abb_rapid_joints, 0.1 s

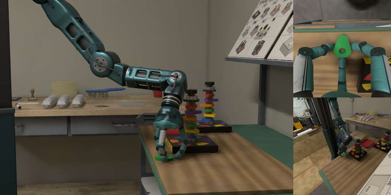R joints 45 35 50 -39 -92 -80, 370 -385 908, 0 0 -100, 81 59 0, 46, tips 0 -33 152, 30 17 152, -23 13 152. Torso joints 823. Base. Camera -276 -1417 1250, 48 87 -13, 88 -48 0
MoveAbsJ [45.4,34.8,50.4,-39.4,-91.5,-80.2], vmax, fine, tool0;
g_MoveTo 45.9;
Set_thumb [0.0,-32.6,152.3];
Set_index [30.1,17.4,152.2];
Set_middle [-22.8,13.2,151.9];
Set_torso [823.3];
Set_base [0.0,0.0,0.0];

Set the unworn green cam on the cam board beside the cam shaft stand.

g_MoveTo 56.0;
Set_thumb [0.0,-35.6,152.3];
Set_index [33.4,19.0,152.2];
Set_middle [-29.9,17.6,151.9];
Set_base [-0.1,0.0,0.0];
